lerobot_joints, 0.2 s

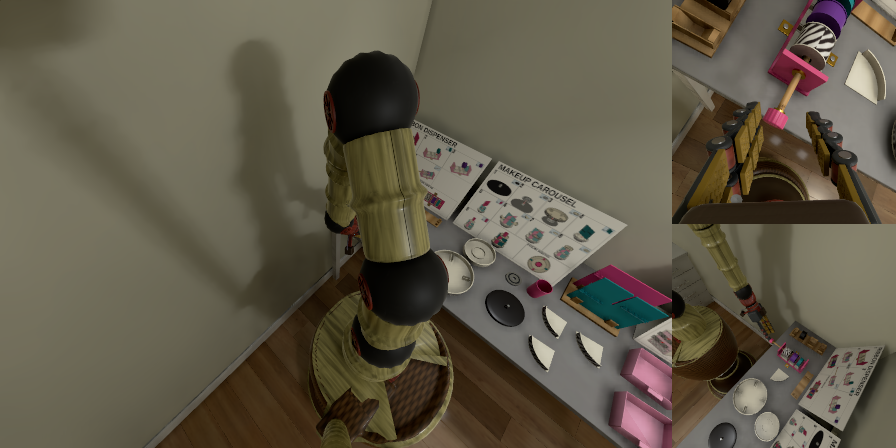R joints 28 6 31 132 79 -28 -55, 310 -290 122, 1 -53 -85, -81 -51 31, 46. Torso joints 252. Base. Camera 26 139 931, 40 -38 -83, -69 -72 0
{"j1.pos": 27.5, "j2.pos": 6.3, "j3.pos": 31.3, "j4.pos": 131.9, "j5.pos": 78.6, "j6.pos": -28.2, "j7.pos": -55.2, "grip.pos": 35, "t1.pos": 251.9, "forward.pos": 0.0, "left.pos": 0.0, "turn_left.pos": 0.0}

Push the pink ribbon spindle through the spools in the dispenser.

{"j1.pos": 21.6, "j2.pos": 8.6, "j3.pos": 32.4, "j4.pos": 133.4, "j5.pos": 74.0, "j6.pos": -37.0, "j7.pos": -61.9, "grip.pos": 35, "t1.pos": 251.9, "forward.pos": -0.1, "left.pos": 0.0, "turn_left.pos": 0.0}
